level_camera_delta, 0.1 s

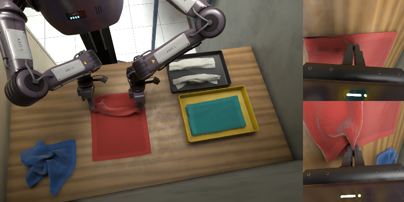R -255 970 306, 9 81 -58, 13 -59 -80, 5. L -22 967 303, 8 88 -47, 14 -47 -87, 4. Base. Camera 1012, 3 94 33, 100 -3 0

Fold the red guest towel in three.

R500506502507500501495 L499509501506500501496 B500500500
